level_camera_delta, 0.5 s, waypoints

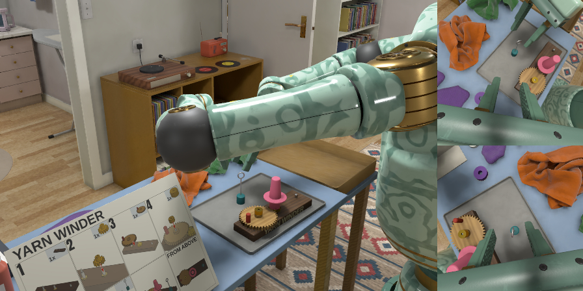R 57 576 1098, -40 89 -21, -45 0 89, 50. L -10 502 958, 20 82 53, 94 0 -35, 34. Camera 712, 0 43 90, 100 1 0

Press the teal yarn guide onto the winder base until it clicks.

R500515501500500500486 L500500500500500500500
